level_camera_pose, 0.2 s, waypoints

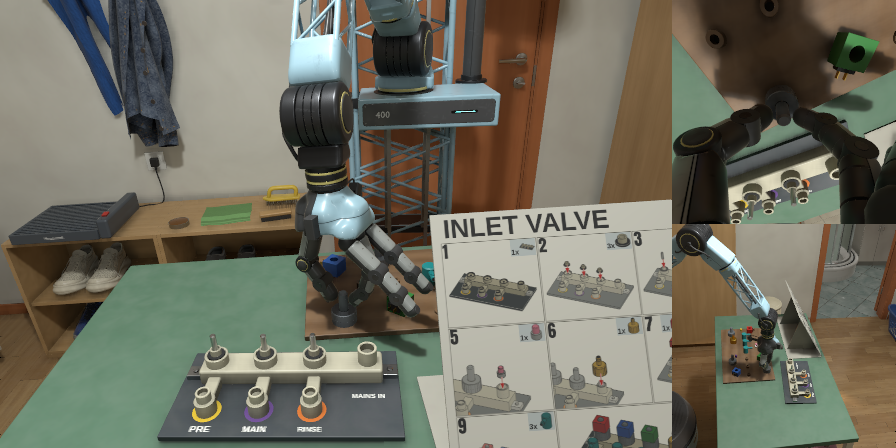R -11 392 599, 7 100 -3, 88 -8 -46, 20, tips 0 -24 176, 30 125 157, 0 20 178, -30 124 158. Base. Camera 458, -2 42 91, 100 6 0
R497598400507600497588492454020t500500500i500500500m500500500r500500500 B500500500

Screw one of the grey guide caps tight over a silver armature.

R497598400507600497588492454013t500504500m500496500r500501500
